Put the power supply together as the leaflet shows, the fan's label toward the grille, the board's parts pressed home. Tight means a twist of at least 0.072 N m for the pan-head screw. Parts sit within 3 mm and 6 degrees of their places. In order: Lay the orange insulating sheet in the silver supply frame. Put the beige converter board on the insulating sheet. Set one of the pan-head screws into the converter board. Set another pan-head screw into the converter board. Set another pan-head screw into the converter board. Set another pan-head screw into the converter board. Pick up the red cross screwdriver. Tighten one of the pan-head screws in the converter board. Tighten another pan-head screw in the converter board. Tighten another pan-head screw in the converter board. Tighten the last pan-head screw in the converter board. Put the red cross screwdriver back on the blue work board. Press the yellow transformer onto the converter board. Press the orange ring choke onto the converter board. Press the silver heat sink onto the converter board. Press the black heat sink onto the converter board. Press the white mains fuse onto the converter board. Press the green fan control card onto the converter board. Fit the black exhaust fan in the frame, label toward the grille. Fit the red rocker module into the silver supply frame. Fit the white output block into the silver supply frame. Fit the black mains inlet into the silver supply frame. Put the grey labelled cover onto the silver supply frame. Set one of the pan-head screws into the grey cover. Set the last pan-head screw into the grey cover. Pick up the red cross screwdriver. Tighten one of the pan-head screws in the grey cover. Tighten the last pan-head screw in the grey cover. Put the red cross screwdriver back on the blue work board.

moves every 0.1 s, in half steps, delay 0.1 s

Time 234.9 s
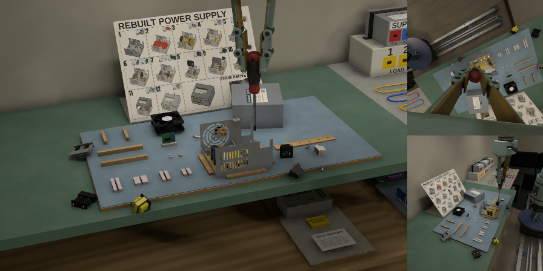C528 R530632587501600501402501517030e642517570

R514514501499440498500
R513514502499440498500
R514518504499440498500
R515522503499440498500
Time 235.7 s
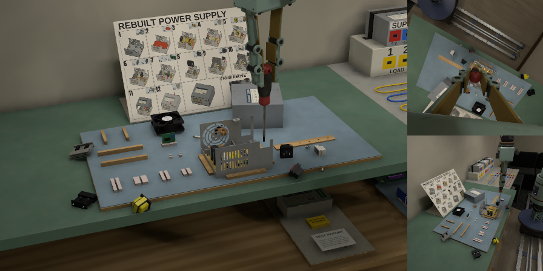C528 R536642588502600502427502431030e644515570

R510534501499466498500
R504524500500484500500
R502514499500494500500
R500504500
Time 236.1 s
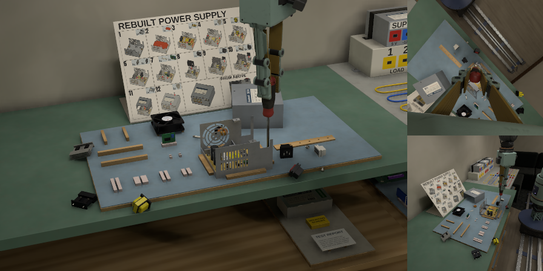C528 R538649588502600502444502417030e643516570

hold
hold
hold
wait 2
R496508500498498501500
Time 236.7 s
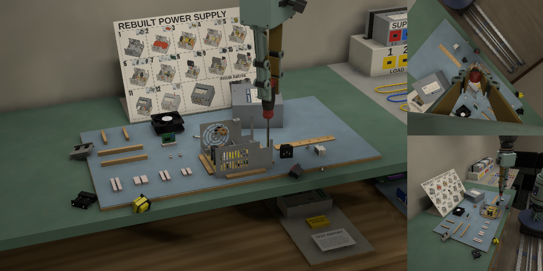C528 R538649588502600502444502417030e643516570

R494514501
R494514501497498499500
R498510501
R500510500
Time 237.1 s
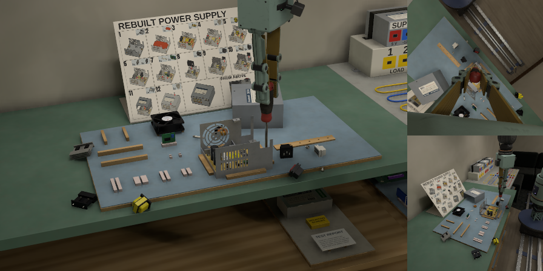C528 R537652589502600500445501416030e641518571

R500512500501506502500
R499508498501534502500
R499504498498566501500
R498504501497580499500
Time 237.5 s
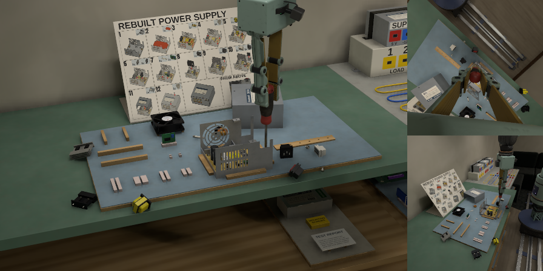C528 R537653589501600500426501433030e641518571

R498504501497582499500
R497504499497582499500
R497504499500584500500
R497504499500584500500
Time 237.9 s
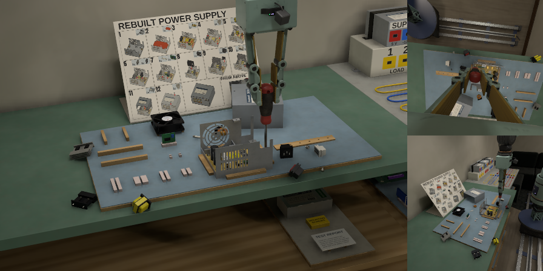C528 R536653589501600499401501489030e641518572

R498504501498582501500
R497504502498582501500
R498504501498582501500
R498504501498582501500
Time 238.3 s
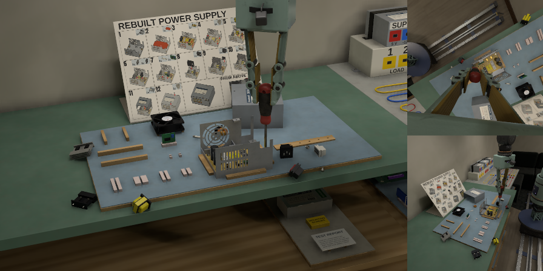C528 R536653589501600499413501549030e641518572

R499504503498580501500
R498504501498580501500
R498504501498580501500
R498504501498580501500
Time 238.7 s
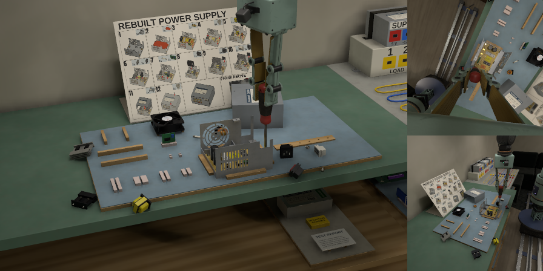C528 R536653589499600499457501590030e642518572

R498504501498580501500
R500504500498580501500
R500504500499578503500
R500504500499578503500
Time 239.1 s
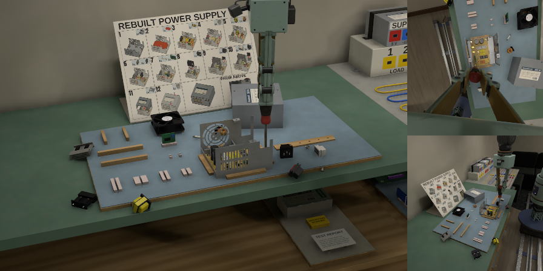C528 R536653590498600499516501599030e642517572

R498504501498580501500
R501504502498580501500
R501504502499580503500
R502504499501580502500
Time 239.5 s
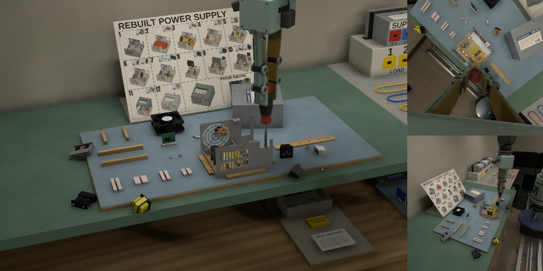C528 R537653590498600500569501572030e643517572

R500504500500580500500
R500504500500578500500
R502504499499578503500
R502504499501580502500
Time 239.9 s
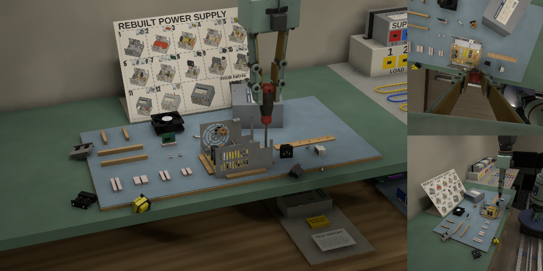C528 R537653590499600501598501520030e643516572

R500504500500580500500
R500504500500578500500
R502504499498578501500
R502504499501580502500
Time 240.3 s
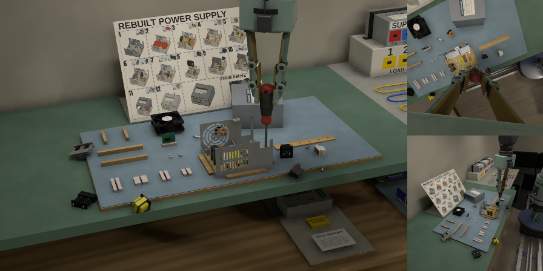C528 R537653590499600502592501461030e643517571

R500504500500580500500
R499504498500580500500
R499504498500580500500
R499502498500566500500
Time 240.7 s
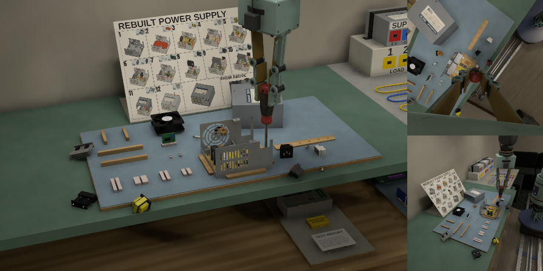C528 R537653589501600502553501415030e642517571

R500494500500536500500
R501488502500498500500
R501488502500458500500
R501496502500432500500
